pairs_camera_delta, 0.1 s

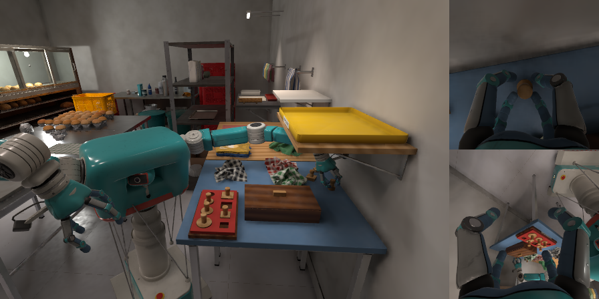R -293 175 532, 38 76 53, 5 -59 81, 100, tips 0 -57 123, 56 0 123, 0 56 123, -56 0 123. L 485 147 1026, 45 86 22, 42 2 -91, 37, tips 0 25 123, 25 0 123, 0 -25 123, -25 0 123. Base. Camera 567, -2 -93 -38

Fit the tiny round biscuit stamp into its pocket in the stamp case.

R: position x=+0 y=+0 z=+0 rotation rx=+0.0 ry=+0.0 rz=+0.0 grip=+1 thumb thumb_x=+0 thumb_y=+0 thumb_z=+0 index index_x=+0 index_y=+0 index_z=+0 middle middle_x=+0 middle_y=+0 middle_z=+0 ring ring_x=+0 ring_y=+0 ring_z=+0 | L: position x=+0 y=+1 z=+0 rotation rx=+0.4 ry=-0.1 rz=+0.1 grip=+1 index index_x=+0 index_y=+0 index_z=+0 middle middle_x=+0 middle_y=-1 middle_z=+1 ring ring_x=+0 ring_y=+0 ring_z=+1 | base forward=+0 left=+0 turn_left=+0.0
